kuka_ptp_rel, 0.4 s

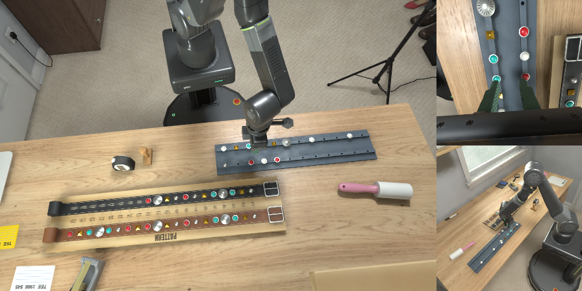R joints -23 43 98 0 38 -60, 495 115 90, 0 0 -100, 99 -12 0, 32. Torso joints 450. Base. Camera 870 -47 928, -43 5 -90, 21 98 -5

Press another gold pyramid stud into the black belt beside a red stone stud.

PTP_REL {A1 -8.89, A2 3.65, A3 -1.25, A4 -0.01, A5 -2.41, A6 8.90}
